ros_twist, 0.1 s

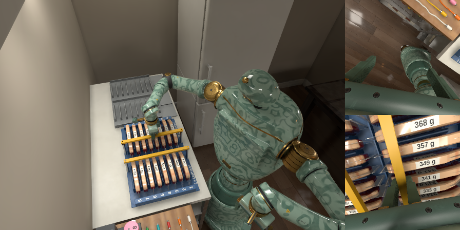R 382 -364 129, 0 0 -100, -35 -94 0, 17. L 343 275 245, 0 0 -100, 0 -100 0, 110. Base. Camera 747 346 1131, -40 -56 -72, -81 58 0

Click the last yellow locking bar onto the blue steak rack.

right_twist: {linear: {x: 0.003, y: 0.002, z: -0.011}, angular: {x: 0.00, y: 0.00, z: 0.00}}
right_gripper: {position: 0.000}
left_twist: {linear: {x: 0.000, y: 0.000, z: 0.000}, angular: {x: 0.00, y: 0.00, z: 0.00}}
left_gripper: {position: 0.110}
cmd_vel: {linear: {x: 0.000, y: 0.000}, angular: {z: 0.00}}
